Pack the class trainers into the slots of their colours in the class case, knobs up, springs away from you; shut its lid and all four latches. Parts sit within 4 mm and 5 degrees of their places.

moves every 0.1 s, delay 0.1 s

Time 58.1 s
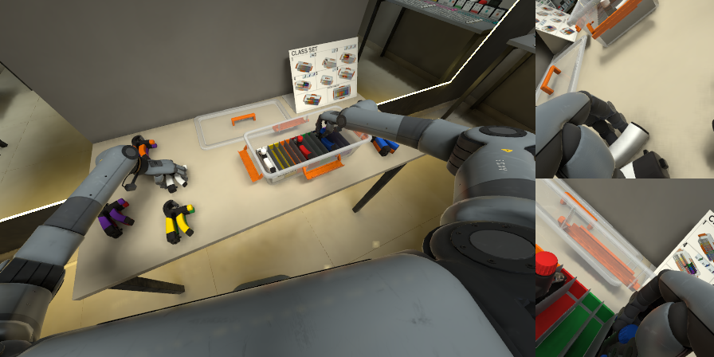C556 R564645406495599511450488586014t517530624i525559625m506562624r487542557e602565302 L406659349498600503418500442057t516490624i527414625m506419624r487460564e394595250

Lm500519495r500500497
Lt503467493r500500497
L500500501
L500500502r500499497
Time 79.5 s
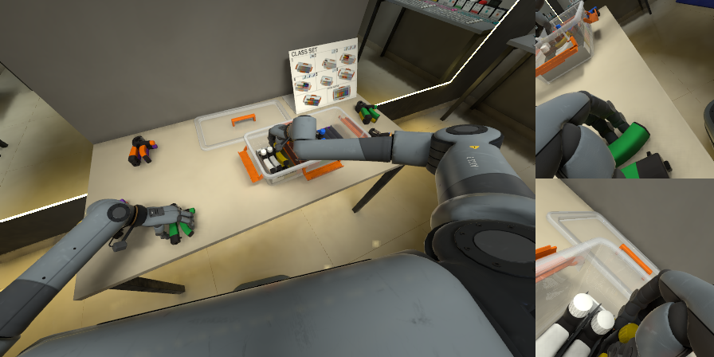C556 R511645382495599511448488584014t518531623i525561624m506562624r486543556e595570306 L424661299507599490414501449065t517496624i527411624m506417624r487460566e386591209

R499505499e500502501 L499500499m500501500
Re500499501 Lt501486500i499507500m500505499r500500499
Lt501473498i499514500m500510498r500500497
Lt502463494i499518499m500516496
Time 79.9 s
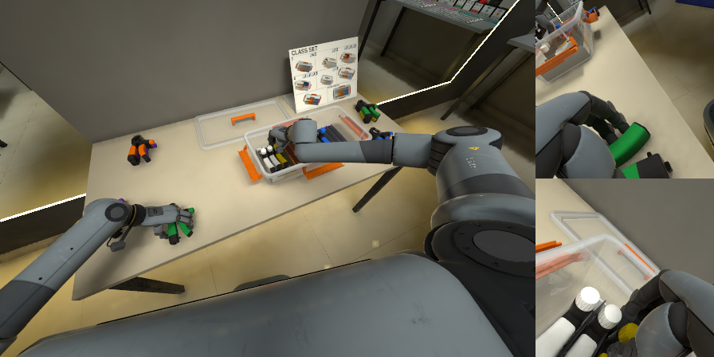C556 R511645382494599511448488584014t518531623i525561624m506562624r486543556e595569306 L424659298507599489414500449061t517494624i527413624m506418624r487460565e386590208

Rt501531487m500483492 Li499518499r500500497
Lt503465494i498520498m500518496r500500497
Lt504466493i498520497m500519495
Lr500500497
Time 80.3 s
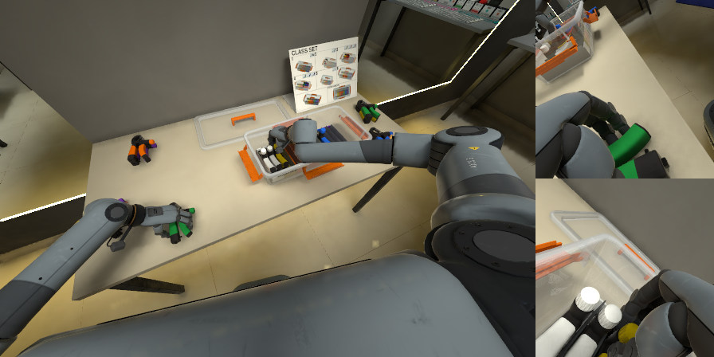C556 R511645382494599511448488584014t518531623i525561624m506562624r486543556e595569306 L424660298507599489414501449054t516490624i527417625m506421624r487460561e386590208

hold
Li499517498m500516496r500499497
Rt500516495i499492498m500491497
R500500500t501500500i500499500m500499500 L500498500
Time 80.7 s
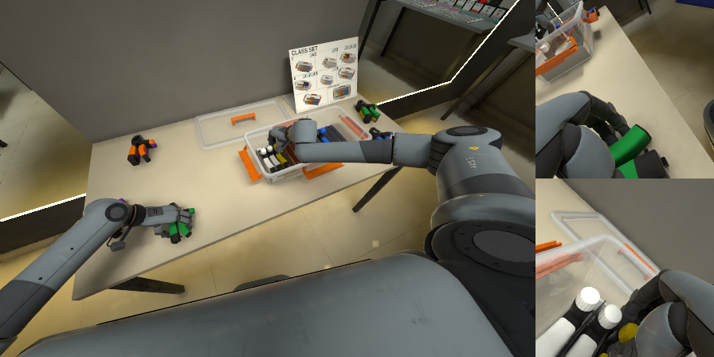C556 R511645382494599511448488584014t518531623i525561624m506562624r486543556e595569306 L424660298507599489414500449053t516489624i527418624m506421624r487459558e386590208

R501500500t500499500i500501500m500501500 L500493500r500499499
R501500500t500499500i500502500m500502500 L500485500
R501500500501500500500t499499500i500502500m500502500 L501474502
R501499500t499498500i500502500m500502500 L503464504500500499500
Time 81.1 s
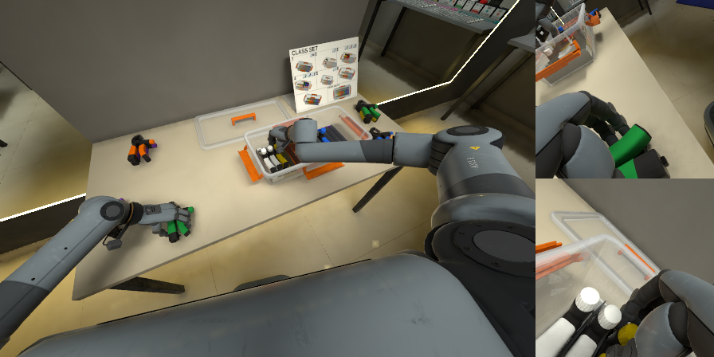C556 R511645382494599512447487584019t518528624i525564625m506565625r486543556e595569306 L424653299507599490414501449053t516489624i527418624m506421624r487458557e385587208

R500496499t499492500i501508500m500508500r500498504 L508461511500501496500
R500491499t499487500i501513500m500512500r500497506 L516466522500501491500
R501480499t500490500r500498508 L522472532500501487500
R502468498t500495500 L527478539500501484500
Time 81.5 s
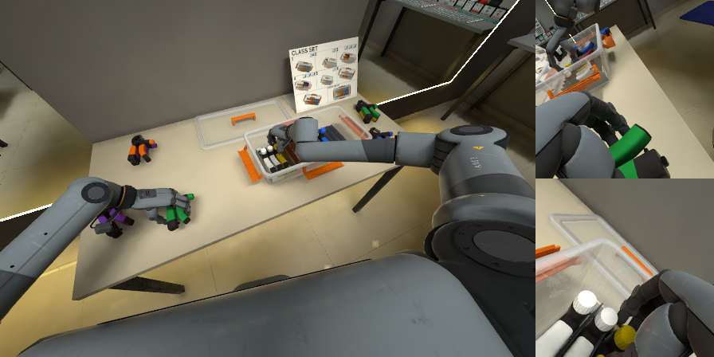C556 R511640381494599512447487584041t517518624i526575625m506576625r487540562e597566306 L430638307519598489414511450053t516489624i527418624m506421624r487458557e384588216

R500459498498501502500r500500504 L530481542500501483500
R496453501495504504500e504470502 L531482542500501483500
R492453505491508508500r500500502e499472505 L531482542500501482500
R486459508486512513500e493479508 L530483542501502482500
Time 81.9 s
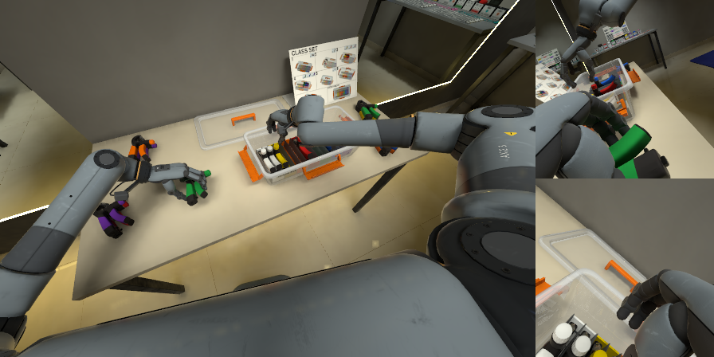C556 R509620382488599506454489588044t517516624i526577625m506577625r487540566e599554306 L445629326544589488419533452053t516489624i527418624m506421624r487458557e391597235

R482464510483514516500 L530484542501501483500
R480464511483515518500 L530483542500501483500
R481466510483515518500 L531483541500501483500
R483466510482516518500 L532482542501501483500
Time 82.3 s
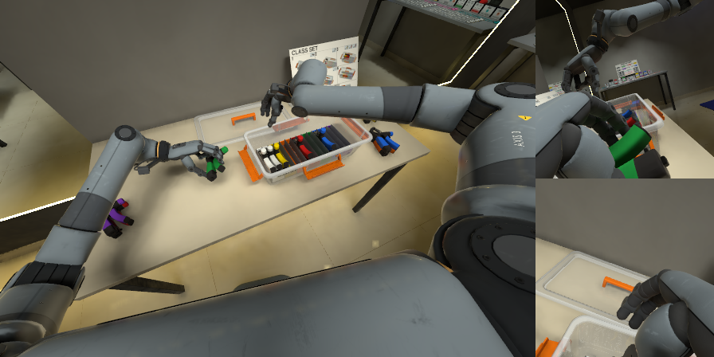C556 R500604385461591486476504597044t517516624i526577625m506577625r487540567e594550310 L459621345565574486429553454053t516489624i527418624m506421624r487458557e403601255

R482474507484514515500 L531484541501501483500
R480489503488510511500 L528485539501500484500
R480502499493506508500 L523488531500500488500
R485510497 L515492520500500492500
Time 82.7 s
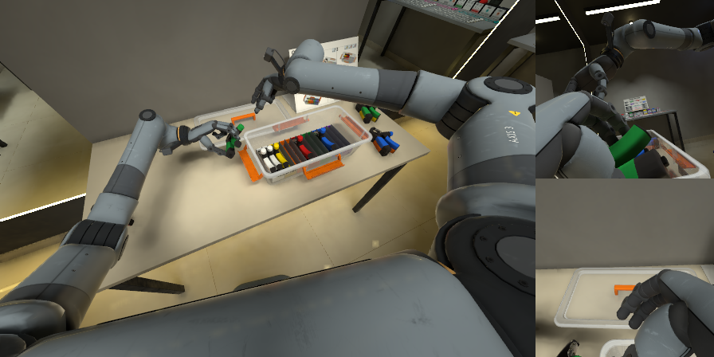C556 R491598387442578478489520597044t517516624i526577625m506577625r487540567e590551312 L472614361581557484443569455053t516489624i527418624m506422624r487458557e417597272

R490510496500501501500 L507496510501500495500
R495505497 L502497503
L500499500
L499500500500499501500
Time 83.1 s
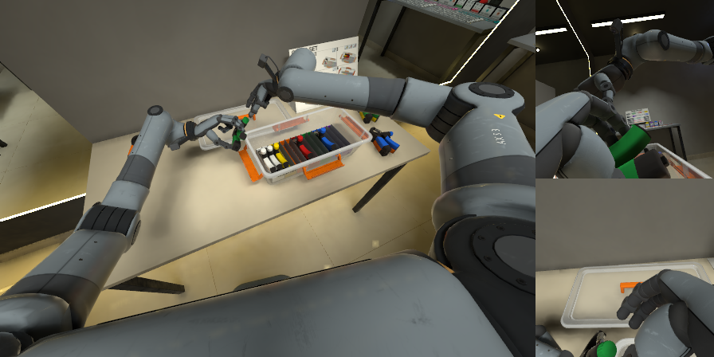C556 R488601386441578478490520597044t517516624i526577625m506577625r487540567e588553313 L474613364583553485446571456053t516489624i527418624m506422624r487458557e420595276

hold
R501500500 L500500500
hold
R500500499t500503500i500497500m500496500
R497505498500501499500t500506500i500495500m500494500e498499501 L500499499
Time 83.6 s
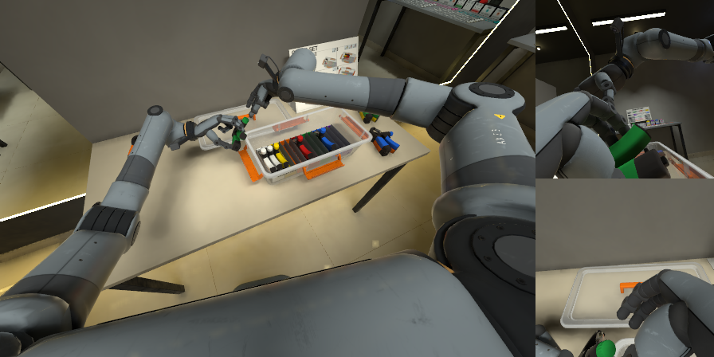C556 R488601386441578478490520597044t517516624i526577625m506577625r487540567e589553313 L474613364583554485446571455053t516489624i527418624m506422624r487458557e420595276

R493512497501502498500m500494500e494503503
R487517496t500505500i500495500m500494500e493507503
R485522494500501499500t500504500i500495500m500494500 Le498500501
R486520495t500504500i500495500m500494500
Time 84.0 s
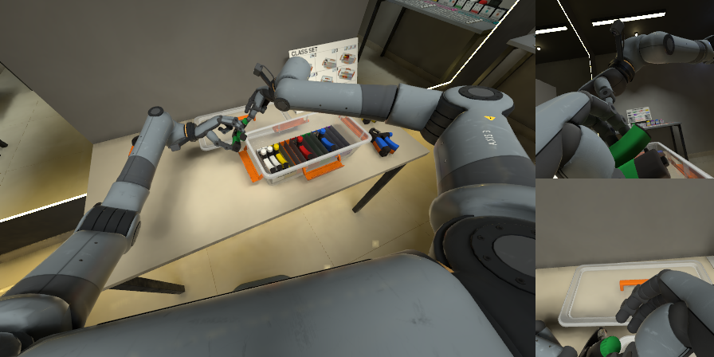C556 R484607385442579480492519598031t517523624i526571625m506569625r487540567e585555315 L474613364583554485446571455053t516489624i527418624m506422624r487458557e420595276

R488515496t500505500i500495500m500494500
R493510497t500505500i500495500m500494500
Rt500505500i500495500m500494500
R500501499t500501499i500495500m500494499
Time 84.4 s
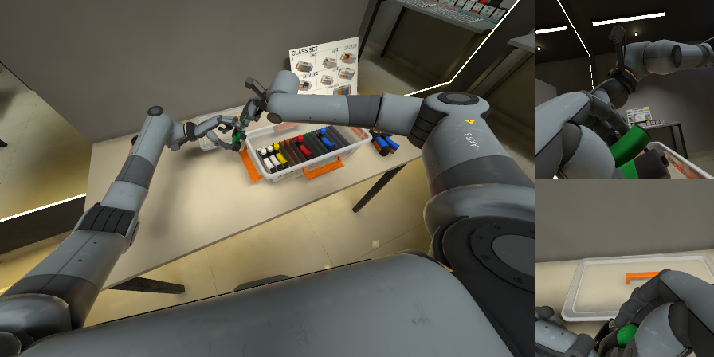C556 R480613383443579480493520598020t517526624i525565625m506562625r487540567e583558315 L474614364583554485446571455052t517489624i527418624m506422624r487458557e420595276

Rt500500499i500495500m500499499
Rt500503499i500499500m500497499
Rt501516496i500495498m500492497r500500499
Rt502528491i499490496m500487494r500500497
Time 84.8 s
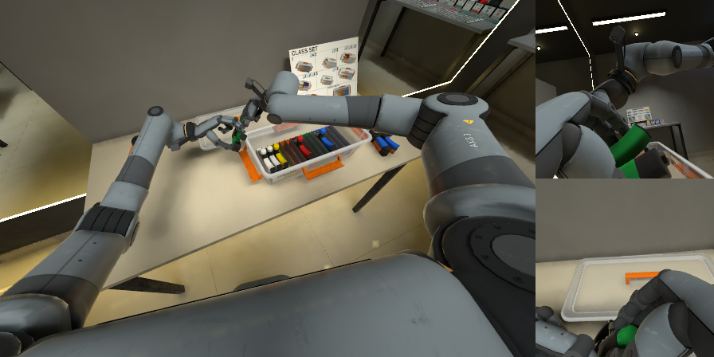C556 R480613383443579480493520598017t517527623i525561625m506561625r487540567e583558315 L474614364583554485446571455052t517489624i527418624m506422624r487458557e420595276

Ri499489496m500487494
Rt502525492r500500497
Rt502524492r500500497
Rr500500497
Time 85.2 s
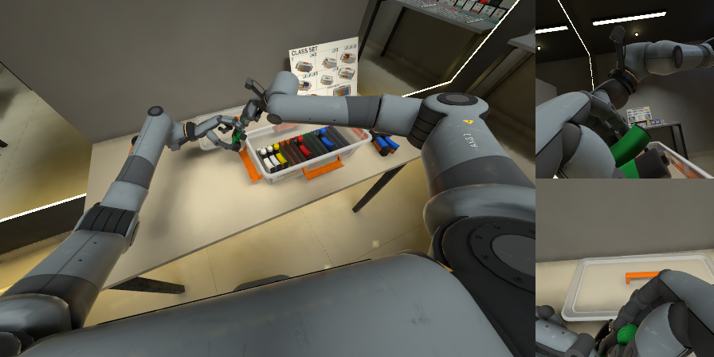C556 R480613383443579480493520598015t517529623i525561624m506560625r487540563e583558315 L474614364583554485446571455052t517489624i527418624m506422624r487458557e420595276

Rr500500497
Lt502474496i499512499m500512497r500499499
Rr500501497 Lt500491499i500504500m500504499r500499500
R500499500 L500498500t500501500i500499500m500499500r500501500
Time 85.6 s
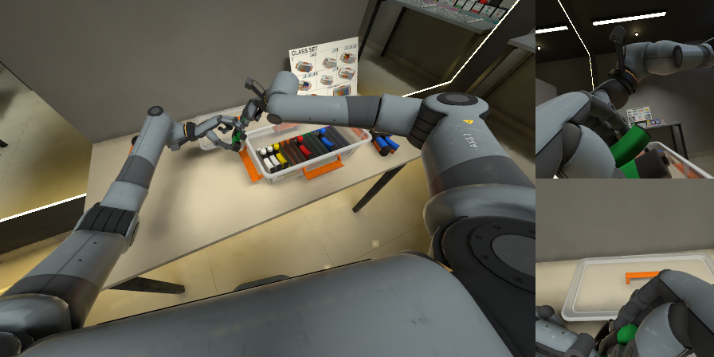C556 R480613383443579480493520598015t517529623i525561624m506560625r487541559e583558315 L474614364583554485446571455057t517493624i527417625m506421625r486457556e420595276

R500498500 L500497500m500499500r500501501
R500498500r500501499 L500496500t501496500i500499500m500499500
R500498500r500501499 L496494500t501496500i500499500m500498500
R500497500t502525491i499488495m500486493r500501499 L491491501t502499500i500495500m500493500r500500501
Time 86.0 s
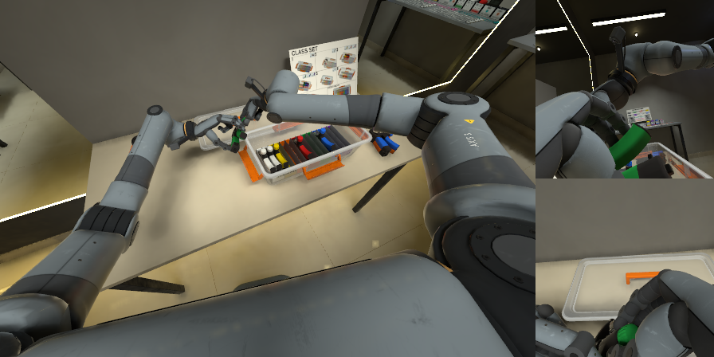C556 R480613383442579479493520598015t518529623i525561624m506561625r487542557e583558315 L473612364583554485446571455064t516497623i527414624m506419625r487458557e419595276

Rt502528489i499486495m500484492r500501499 L482487503t502503500i501489500m500488500r500501505
R500499500t502527490i499487495m500485492 L473485502500500501500t501509500i501488500m500485500r500501505
R505498502501499499500t503525491i499489496m500486493 L465490495499498504500t500513500i501488500m500484500r500501506
R511497505502498497500 L459497485499496507500i501494500m500488500r500501505
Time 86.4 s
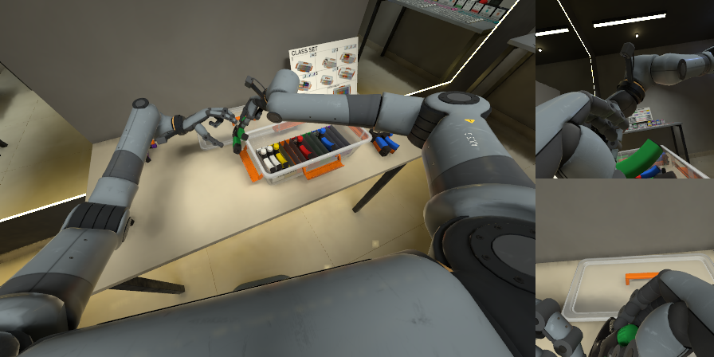C556 R481612384443580480492519598015t516529623i525561624m506560625r486543556e583557315 L462607364582556486444569454088t517506623i528400625m506403625r487459563e414593275

R521496509503496494500t504527490i499488496m500485493 L455506476499494511500i500496500e464507465
R531496513503494492500t505530488i499487495m500484492 L454512469499492514500t500501500r500500502
R538496516503493490500t505533486i499485494m500482491 L455515467498492515500
R542496518504492489500 L454516467498492515500
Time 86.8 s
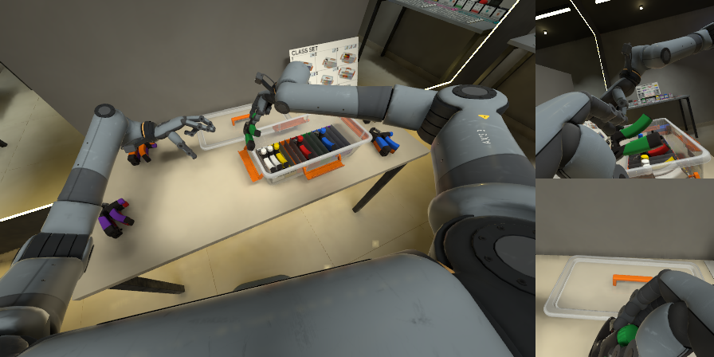C556 R494611389455587480486516598015t516529623i525561624m506560625r486543556e587553314 L442612352570571494438557446096t517511623i529398625m506396625r487460566e399595257

R543496519504491489500 L454516467498492515500
R542496519504491489500 L454516467498492515500
R542496519505492489500e505490498 L453515467499492515500
R542497518505492489500 L453515467499492515500e480485459
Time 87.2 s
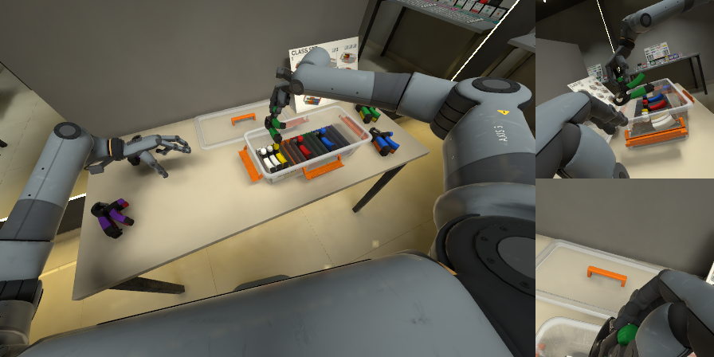C556 R514610398472594481476512596015t516529623i525561624m506560625r486543556e589549313 L420619338552585500434540436096t517510623i529398625m506396625r487460567e388593237

R542497518504492488500 L454516467498492515500
R542497519504491488500 L454517467498492515500
R541497518504491489500 L454517468498492515500
R540498517504492489500 L454516468498492515500
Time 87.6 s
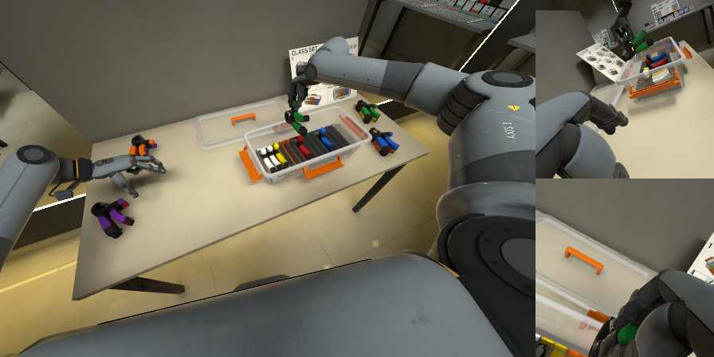C556 R533609406491598485465511593015t516529623i525561624m506560625r486543556e590548313 L399627323531595503436523427096t517510623i529398625m506396625r487460567e382586219

R535501511504493490500t506533486 L454516468498492515500
R529504505503495492500 L454516468498492515500
R521508498502497495500 L456516469498493515500e498483472
R513510494 L460515471498493514500e499484476
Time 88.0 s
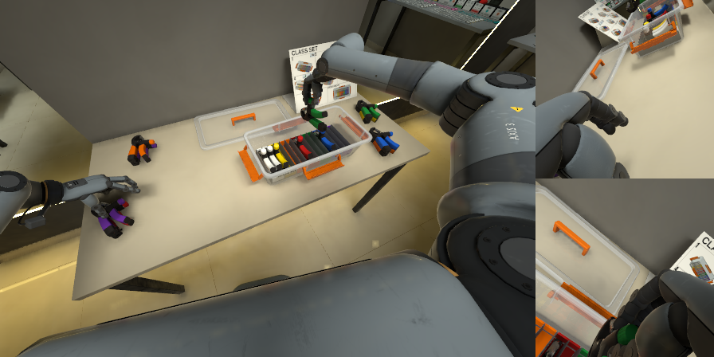C556 R546611409504599489459512590015t517529623i525561624m506560625r486543556e592548311 L378635310509600503442508419096t517510623i529398625m506396625r487460567e381579205

R507508493 L469511478499494510500e501489482
R503505494500500499500 L480507486499496507500
R501502497 L491504493
hold
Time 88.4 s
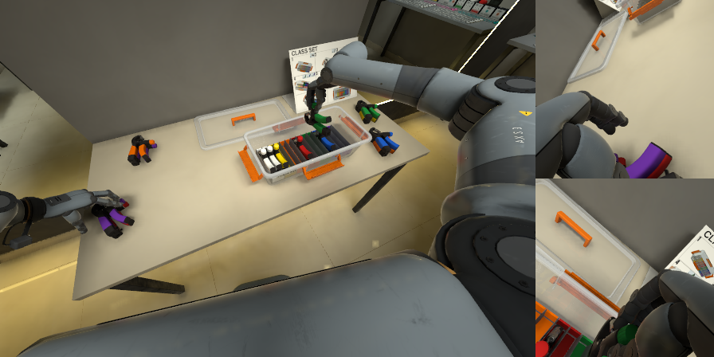C556 R548614407505599490459512590015t517529623i525561624m506560625r486543556e594549310 L368639303498600502447500415096t517510623i529398625m506396625r487460567e381576200

L500500500
hold
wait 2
R499499500
L500500499
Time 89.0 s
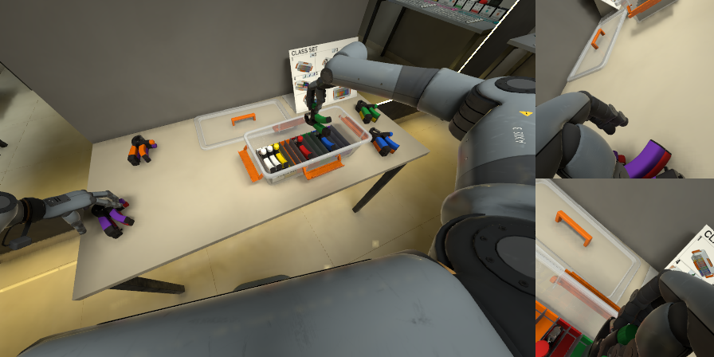C556 R548614407505599489459512590015t517529623i525561624m506560625r486543556e594549310 L368639303497600502447500415096t517510623i529398625m506396625r487460567e381576200

hold
hold
hold
R501505498500501500500 L500508500500501500500t500494501i500504500m500504500
R502512496500502501500 L499517501500502500500i500504500
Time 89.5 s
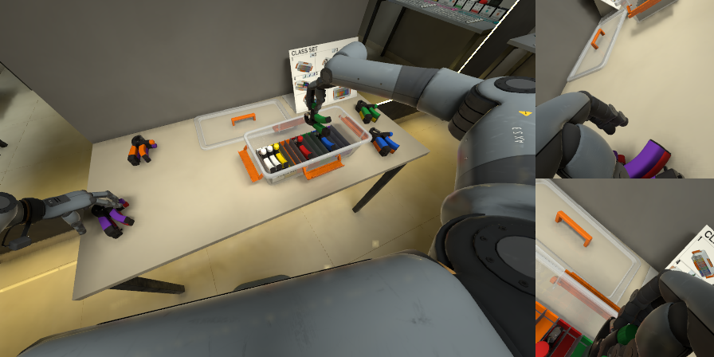C556 R548615407505599490459511591015t517529623i525561624m506560625r486543556e594549310 L368640302497600502446500416094t517509623i528400625m506397625r487460567e382576200

R503520494500502501500 L498524501i500502500m500504500
R504525493501502501500e506506495 L499527501500501500500i500498498m500504500
R504529492503502502500e507506495 L500525500i500496498m500505500
R503530492504501502500 L499519500t499502499i500496498m500505500
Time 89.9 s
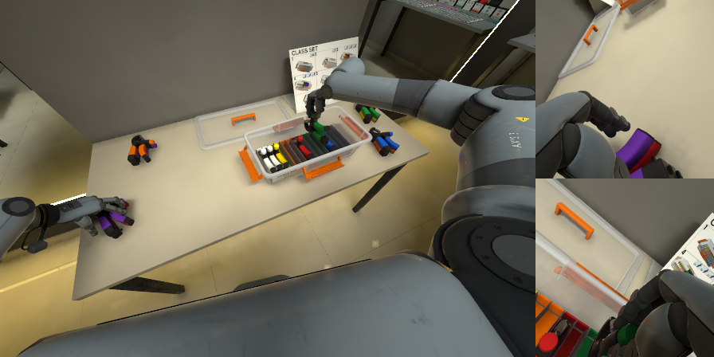C556 R550626404502600492462509592015t517529623i525561624m506560625r486543556e597552308 L368651303498600501445500417082t517503625i528406627m506403625r487460567e383582203

R503528494505500502500 L500511500t499506499i500496498m500505500
R502526494506499503500 Li500496498m500505500
R502523494507498504500 Li501491498m500505500
R502521493508497504500 Lm500505500
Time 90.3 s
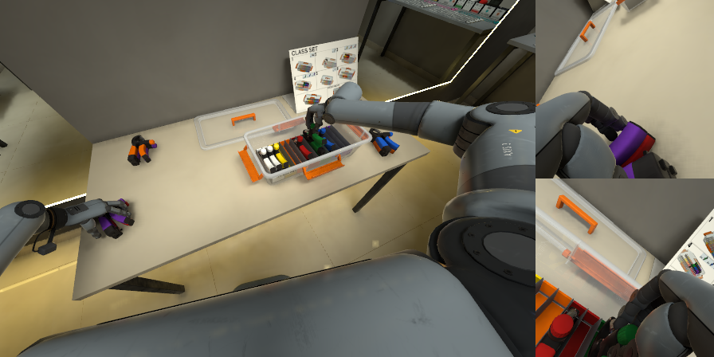C556 R551638402498600501461499592015t517529623i525561624m506560625r486543556e600557305 L368654303498600502445500417085t516509623i528405627m506409625r487460567e383583203

R501518493507496503500 Lm500505500
R501515494506496502500 Lm500505500
R500510497 Lm500505500
R499507499501499501500 L499500499m500505500
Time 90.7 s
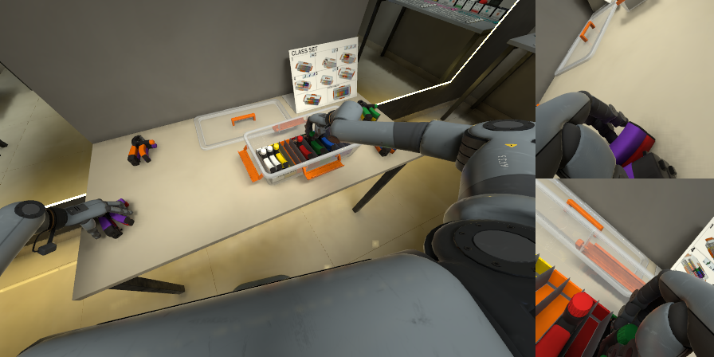C556 R551645400495599509456490589015t518529623i525561624m506560625r486543556e602563301 L367654303497600502445500417085t516509623i529399625m506415625r487460567e383583204

Lm500505500
R499502499 Lm500505500
Lm500505500
Lt500494501i500501500m500502499
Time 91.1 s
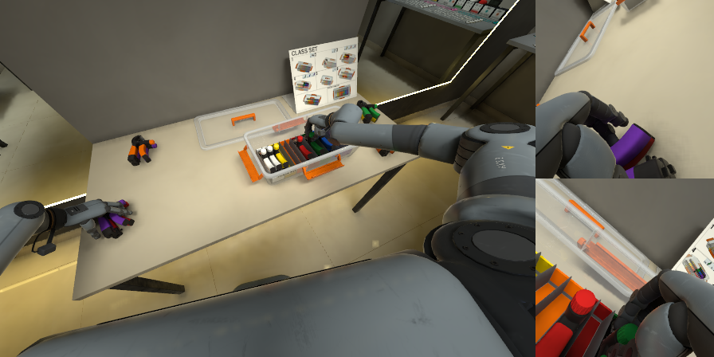C556 R551645400495599510456489589014t518530623i525561624m506560625r486543556e602563302 L367654303497600502445500417083t516509623i529399625m506421625r487460567e383583204

Lt501483503i500506501m500506498r500500498
Lt501470503i499512502m500511497r500500497
Lt501464500i499514502m500515496r500500497
Lt501469499m500516495r500500497
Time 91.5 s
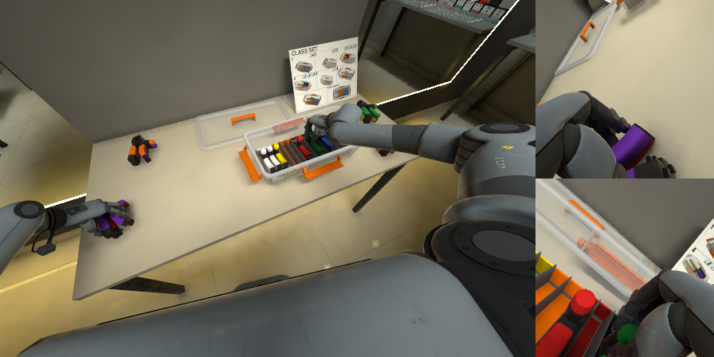C556 R551645400495599510456489589014t518530623i525561624m506560625r486543556e602563302 L367654303497600502445500417063t517497626i527414628m506421624r487460564e383583204

Lt500471499m500519495r500500497
L500499501r500500497
R500502499 L501498501r500500497
L500498501r500500497
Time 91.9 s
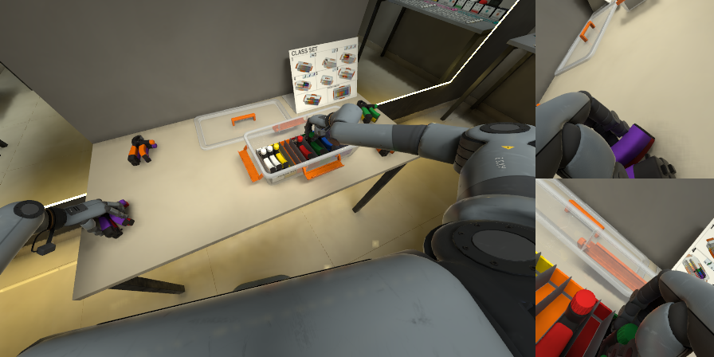C556 R551645400495599510456489589014t518530623i525561624m506560625r486543556e603563302 L368654303498600501445500417060t517495626i527416628m506421624r487460560e383583204

hold
hold
Lr500499499
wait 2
Li501502499r500499499
Lt500480500i501499500m500514496
L501498500t500493500i500501500m500505499
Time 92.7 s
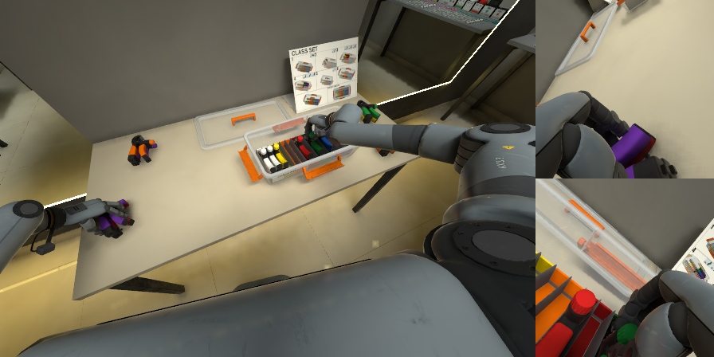C556 R551645400495599510456489589014t518530623i525561624m506560625r486543556e603563302 L367653303498600501445500417060t517496626i527416628m506421624r487458557e383583204

Lt500501500i500499500m500499500r500501501
Rt504532487i499483493m500483492 L500498500
L500497500t500500501i500498500m500499500
L500491500i500497500m500498500
